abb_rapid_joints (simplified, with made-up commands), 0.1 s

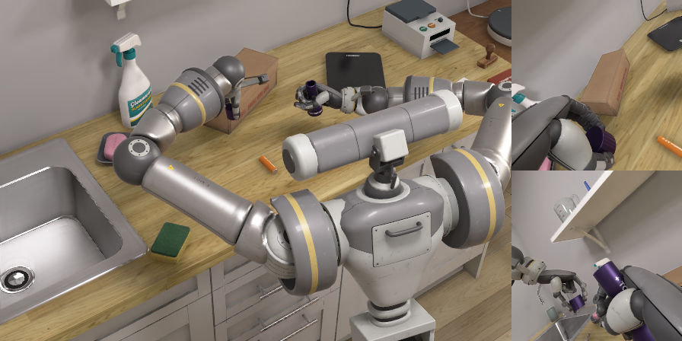R joints 113 51 -107 107 48 22 110, 606 -8 208, -27 95 -15, 91 30 29, 0, tips 1 48 93, 15 33 77, 5 32 62, -6 22 59, -14 24 65. L joints 133 48 -100 107 81 -69 61, 645 140 202, -5 -11 -99, -100 6 4, 26, tips 13 -20 104, 20 -58 105, 5 -59 105, -8 -36 47, -18 -35 42. Torso joints 196. Camera -750 573 1335, 70 -24 -67, -34 -94 -1
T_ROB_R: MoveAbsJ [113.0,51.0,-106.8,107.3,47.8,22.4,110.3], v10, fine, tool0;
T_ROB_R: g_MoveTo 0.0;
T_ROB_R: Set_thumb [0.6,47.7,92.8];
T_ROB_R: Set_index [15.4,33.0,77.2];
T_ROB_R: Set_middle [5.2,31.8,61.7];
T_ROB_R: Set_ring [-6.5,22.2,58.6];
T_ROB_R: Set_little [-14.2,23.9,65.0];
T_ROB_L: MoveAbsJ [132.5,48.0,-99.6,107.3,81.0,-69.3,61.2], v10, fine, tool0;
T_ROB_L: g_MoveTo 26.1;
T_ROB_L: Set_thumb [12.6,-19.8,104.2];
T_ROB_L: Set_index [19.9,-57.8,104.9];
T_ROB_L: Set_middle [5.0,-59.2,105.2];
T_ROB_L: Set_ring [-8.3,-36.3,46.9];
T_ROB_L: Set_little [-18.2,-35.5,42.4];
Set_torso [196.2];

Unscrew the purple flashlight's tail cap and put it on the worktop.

T_ROB_R: MoveAbsJ [116.4,54.3,-111.8,106.5,43.9,27.3,114.8], v300, fine, tool0;
T_ROB_R: Set_thumb [8.4,74.1,73.0];
T_ROB_R: Set_index [14.4,31.1,75.4];
T_ROB_R: Set_middle [5.6,27.8,58.3];
T_ROB_R: Set_ring [-8.0,22.8,52.5];
T_ROB_R: Set_little [-12.8,22.7,59.3];
T_ROB_L: MoveAbsJ [130.0,49.7,-101.3,107.9,80.9,-62.9,51.8], v200, fine, tool0;
T_ROB_L: g_MoveTo 11.1;
T_ROB_L: Set_thumb [13.7,-33.8,100.4];
T_ROB_L: Set_index [19.1,-52.3,103.6];
T_ROB_L: Set_middle [5.7,-51.8,102.9];
T_ROB_L: Set_ring [-8.4,-36.5,46.8];
T_ROB_L: Set_little [-17.8,-35.5,42.4];
Set_torso [197.1];
